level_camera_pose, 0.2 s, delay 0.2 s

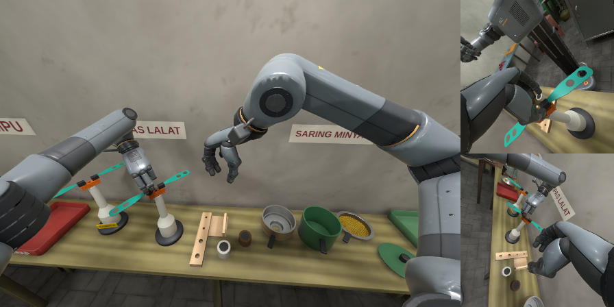R -20 230 296, 0 100 0, -76 1 65, 33, tips 17 22 123, 26 72 124, 6 72 124, -13 40 66. L -304 384 420, 14 99 5, -67 6 74, 33, tips 17 -22 123, 26 -71 125, 6 -71 124, -13 -41 62. Base. Camera 697, 0 51 86, 100 0 0
R495557324500600500424501565033t500500500i500500500m500500500r500500500 L424596355514599505433506574033t500500500i500500500m500500500r500500500 B500500500

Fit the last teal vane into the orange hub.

R495558324500600500424501565034m500501500 L424592355512599507428504569033t500500501r500501504
